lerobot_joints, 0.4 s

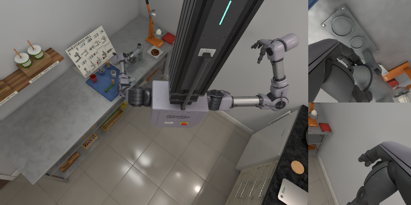R joints 59 95 118 105 -107 30, 314 -486 677, 0 0 -100, 100 0 0, 96, tips 15 -12 123, 26 105 124, 5 106 125, -16 106 122, -40 102 103. L joints 32 18 65 57 -64 131, 703 309 172, 80 -60 0, 6 8 100, 50, tips 15 -16 124, 24 -80 125, 5 -81 125, -13 -76 122, -34 -76 109. Torso joints 689. Base. Camera -467 182 1475, 46 -6 -88, 1 -100 7
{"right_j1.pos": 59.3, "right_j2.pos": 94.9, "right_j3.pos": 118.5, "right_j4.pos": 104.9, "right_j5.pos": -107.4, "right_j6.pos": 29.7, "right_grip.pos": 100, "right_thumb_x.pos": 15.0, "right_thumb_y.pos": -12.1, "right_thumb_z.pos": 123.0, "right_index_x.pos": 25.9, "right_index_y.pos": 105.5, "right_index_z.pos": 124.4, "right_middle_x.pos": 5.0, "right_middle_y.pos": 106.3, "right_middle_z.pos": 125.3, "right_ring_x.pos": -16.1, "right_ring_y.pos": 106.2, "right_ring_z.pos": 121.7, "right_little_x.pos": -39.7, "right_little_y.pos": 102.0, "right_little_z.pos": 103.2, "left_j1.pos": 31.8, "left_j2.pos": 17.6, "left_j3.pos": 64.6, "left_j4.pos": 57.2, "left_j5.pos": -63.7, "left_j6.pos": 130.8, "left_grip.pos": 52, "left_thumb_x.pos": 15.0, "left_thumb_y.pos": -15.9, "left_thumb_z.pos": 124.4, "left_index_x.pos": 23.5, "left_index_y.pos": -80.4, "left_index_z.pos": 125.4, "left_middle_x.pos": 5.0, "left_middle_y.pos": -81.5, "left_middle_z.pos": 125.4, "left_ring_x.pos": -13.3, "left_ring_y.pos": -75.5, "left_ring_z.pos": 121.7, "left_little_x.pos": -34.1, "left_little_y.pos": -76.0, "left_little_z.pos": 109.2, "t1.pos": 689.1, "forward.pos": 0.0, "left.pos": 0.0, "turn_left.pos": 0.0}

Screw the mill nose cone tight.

{"right_j1.pos": 59.6, "right_j2.pos": 94.5, "right_j3.pos": 118.4, "right_j4.pos": 104.7, "right_j5.pos": -107.8, "right_j6.pos": 29.7, "right_grip.pos": 100, "right_thumb_x.pos": 15.0, "right_thumb_y.pos": -12.0, "right_thumb_z.pos": 123.1, "right_index_x.pos": 25.9, "right_index_y.pos": 105.4, "right_index_z.pos": 124.4, "right_middle_x.pos": 5.0, "right_middle_y.pos": 106.3, "right_middle_z.pos": 125.3, "right_ring_x.pos": -16.1, "right_ring_y.pos": 106.2, "right_ring_z.pos": 121.8, "right_little_x.pos": -39.7, "right_little_y.pos": 102.0, "right_little_z.pos": 103.2, "left_j1.pos": 27.6, "left_j2.pos": 15.4, "left_j3.pos": 70.2, "left_j4.pos": 48.4, "left_j5.pos": -56.3, "left_j6.pos": 125.6, "left_grip.pos": 37, "left_thumb_x.pos": 19.9, "left_thumb_y.pos": -65.1, "left_thumb_z.pos": 104.3, "left_index_x.pos": 20.5, "left_index_y.pos": -49.4, "left_index_z.pos": 117.4, "left_middle_x.pos": 5.0, "left_middle_y.pos": -62.5, "left_middle_z.pos": 120.4, "left_ring_x.pos": -13.4, "left_ring_y.pos": -73.1, "left_ring_z.pos": 121.6, "left_little_x.pos": -33.3, "left_little_y.pos": -73.7, "left_little_z.pos": 109.1, "t1.pos": 689.0, "forward.pos": 0.0, "left.pos": 0.0, "turn_left.pos": 0.0}
